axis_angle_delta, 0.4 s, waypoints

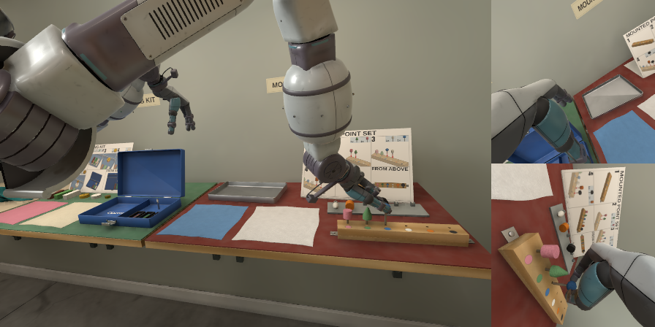R 595 -770 97, 2 -77 -64, 100 2 0, 6, tips 22 38 153, 23 77 155, 8 52 82. L 688 -80 352, 0 0 -100, -100 0 0, 119, tips 22 14 152, 30 -130 154, 6 -130 154. Base. Camera -203 -653 412, 92 33 -21, 32 -94 -9

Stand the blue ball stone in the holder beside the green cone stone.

right position: 0.2 -0.3 -0.7; rotation: -0.01 -1.00 -0.04 0.7; gripper: 0.0; thumb: 0.2 1.4 -0.4; index: 0.2 -1.3 -0.4; middle: 0.0 0.0 0.0
left position: 0.0 0.0 0.0
base: 0.0 0.0 0.0
